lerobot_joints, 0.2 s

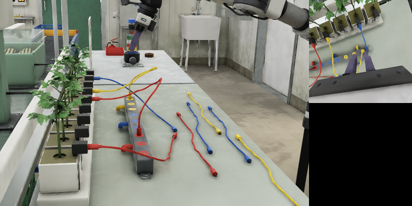R joints -11 110 91 81 87 78 -51, 812 -324 232, 35 -13 -93, -36 -93 0, 22. Torso joints 673. Base. Camera 1233 958 432, -35 -89 -29, -93 36 2
{"j1.pos": -11.3, "j2.pos": 110.0, "j3.pos": 91.2, "j4.pos": 81.1, "j5.pos": 87.1, "j6.pos": 77.6, "j7.pos": -50.5, "grip.pos": 20, "t1.pos": 672.6, "forward.pos": 0.0, "left.pos": 0.0, "turn_left.pos": 0.0}

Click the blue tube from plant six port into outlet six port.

{"j1.pos": -16.8, "j2.pos": 108.6, "j3.pos": 87.7, "j4.pos": 80.6, "j5.pos": 77.0, "j6.pos": 86.7, "j7.pos": -30.5, "grip.pos": 20, "t1.pos": 672.7, "forward.pos": -0.1, "left.pos": 0.0, "turn_left.pos": 0.0}
